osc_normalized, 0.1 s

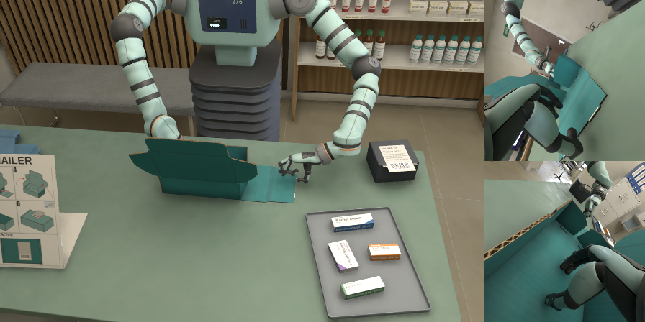R 499 -26 15, 4 1 -100, 8 100 1, 46, tips 12 10 105, 17 68 106, 4 68 105. L 489 252 22, 31 -34 -89, 0 93 -36, 25, tips 14 -13 91, 13 -66 92, 5 -37 62. Base. Camera 1462 311 967, -73 -15 -67, -17 98 -4

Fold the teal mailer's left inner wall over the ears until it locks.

[0.000, 0.000, 0.000, 0.000, 0.000, 0.000, 0.23, 0.000, 0.000, 0.000, 0.000, 0.000, 0.000, 0.000, 0.000, 0.000, 0.000, 0.000, 0.000, 0.000, 0.000, 0.000, 0.37, 0.000, 0.000, 0.000, 0.000, 0.000, 0.000, 0.000, 0.000, 0.000, 0.000, 0.000, 0.000]
